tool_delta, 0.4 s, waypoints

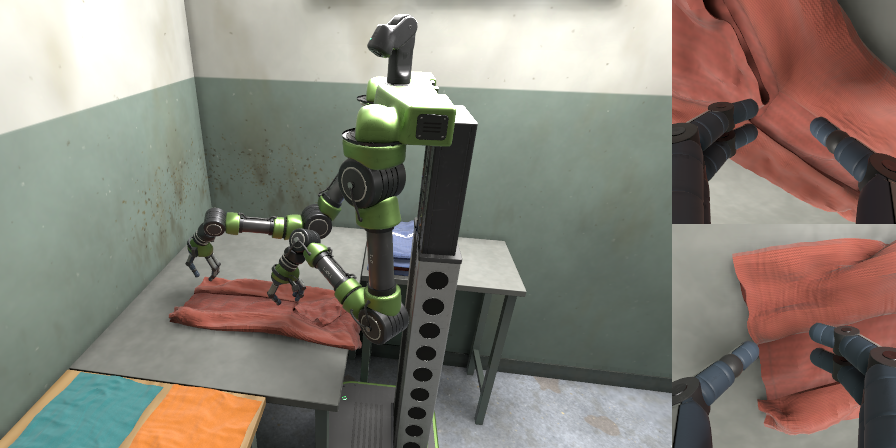R -466 857 1249, 0 100 0, 98 0 -21, 42, tips 0 -30 146, 12 29 147, -12 29 146. L -148 846 1103, 0 98 19, -90 8 -42, 43, tips 0 31 146, 12 -29 147, -12 -29 147. Base. Camera 1760, 1 46 89, 100 -2 0

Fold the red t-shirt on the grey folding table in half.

R522497497500500502501t500500500i500500500m500500500 L429668497493513532501t500500500i500500500m500500500 B500500500
